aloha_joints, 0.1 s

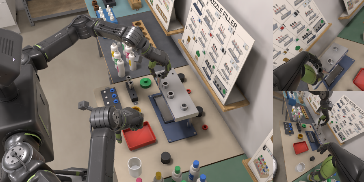R joints 101 63 -72 130 -86 76 -149, 372 -160 316, -1 -1 -100, 76 65 -1, 72, tips 15 3 125, 24 90 126, 6 90 126, -10 40 66, -22 39 59. L joints 93 34 -78 91 68 -77 44, 578 106 273, -1 1 -100, -97 25 1, 19, tips 15 -29 124, 24 -63 125, 6 -62 125, -10 -43 56, -22 -42 51. Torso joints 382. Base. Camera 287 -735 1151, 15 66 -74, 96 -27 -5
[1.627, 0.585, -1.360, 1.594, 1.187, -1.346, 0.763, 0.19, 0.015, -0.029, 0.124, 0.024, -0.063, 0.125, 0.006, -0.062, 0.125, -0.010, -0.043, 0.056, -0.022, -0.042, 0.051, 1.769, 1.101, -1.255, 2.275, -1.496, 1.329, -2.606, 0.75, 0.015, 0.003, 0.125, 0.024, 0.090, 0.126, 0.006, 0.090, 0.126, -0.010, 0.040, 0.066, -0.022, 0.039, 0.059, 0.382, 0.000, 0.000, 0.000]

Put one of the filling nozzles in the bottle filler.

[1.671, 0.443, -1.389, 1.414, 1.199, -1.325, 0.733, 0.04, 0.017, -0.046, 0.119, 0.022, -0.054, 0.122, 0.006, -0.055, 0.122, -0.010, -0.043, 0.056, -0.021, -0.041, 0.052, 1.770, 1.101, -1.253, 2.274, -1.494, 1.330, -2.606, 0.76, 0.015, 0.003, 0.125, 0.024, 0.090, 0.126, 0.006, 0.091, 0.126, -0.010, 0.040, 0.066, -0.021, 0.039, 0.059, 0.381, 0.000, 0.000, 0.000]
